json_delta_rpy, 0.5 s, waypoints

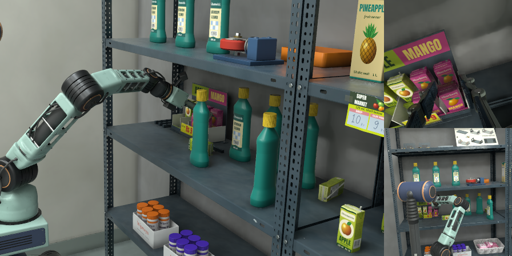R 733 25 124, 88 4 -48, 1 -100 -7, 50. Base. Camera -264 -1479 532, 52 82 -25, 85 -53 3

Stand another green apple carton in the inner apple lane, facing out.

{"arm": {"position": {"x": -20.9, "y": -24.7, "z": 8.1}, "rotation": {"roll": 2.7, "pitch": 1.8, "yaw": -15.5}}, "base": {"forward": 0.1, "left": 0.2, "turn_left": 0.0}}
